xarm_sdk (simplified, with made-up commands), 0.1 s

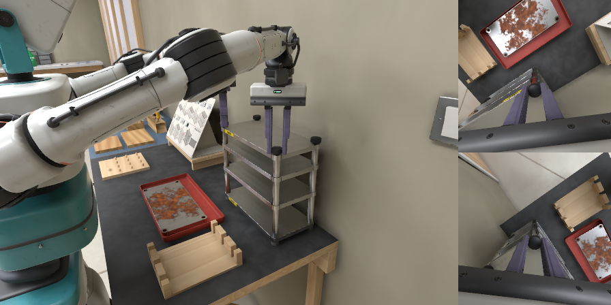R 587 -134 312, 0 0 -100, -76 65 0, 27. L 578 166 313, 0 0 -100, 40 92 0, 27. Base. Camera 192 -678 582, 39 84 -38, 89 -44 -5
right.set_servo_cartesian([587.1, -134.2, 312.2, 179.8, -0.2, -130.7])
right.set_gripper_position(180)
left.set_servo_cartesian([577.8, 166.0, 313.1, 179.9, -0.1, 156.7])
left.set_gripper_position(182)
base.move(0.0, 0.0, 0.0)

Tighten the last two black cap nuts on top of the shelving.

right.set_servo_cartesian([587.1, -134.3, 313.2, 179.8, -0.1, -130.7])
right.set_gripper_position(260)
left.set_servo_cartesian([577.8, 165.9, 314.1, 179.9, -0.1, 156.7])
left.set_gripper_position(262)
base.move(0.1, 0.0, 0.0)
